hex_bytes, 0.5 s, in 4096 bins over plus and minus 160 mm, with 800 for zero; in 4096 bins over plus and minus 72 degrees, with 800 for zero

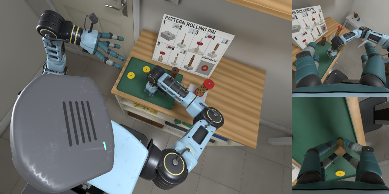R 75 830 320, 0 100 0, -69 0 -73, 13, tips 19 -16 129, 19 13 129, -19 12 129, -19 -12 129. L -82 466 339, 89 44 -7, 10 -36 -93, 112, tips 19 66 131, 19 -66 131, -19 -66 131, -19 66 131. Base. Camera 894, 4 95 32, 100 -4 0

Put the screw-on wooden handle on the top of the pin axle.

800800800800800800EDC80086F80580078380480077D80680087D805800800800800800800000800800800800800800800800800800800800800800800
